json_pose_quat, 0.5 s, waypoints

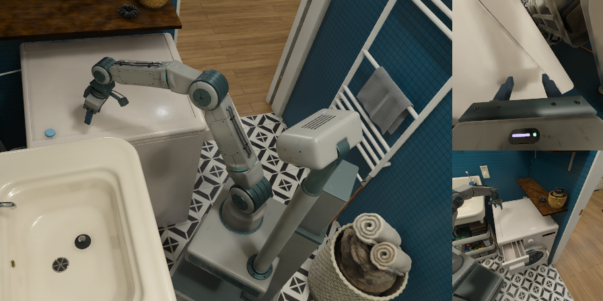R 689 6 919, 24 14 -96, -17 98 10, 61. Camera 20 724 2016, 14 -60 -79, -89 -43 17
{"arm": {"position": [0.689, 0.006, 0.919], "rotation": [0.125, -0.079, 0.987, 0.060], "gripper": 0.061}}

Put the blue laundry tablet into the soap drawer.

{"arm": {"position": [0.780, 0.109, 0.916], "rotation": [0.118, -0.129, 0.984, 0.014]}}
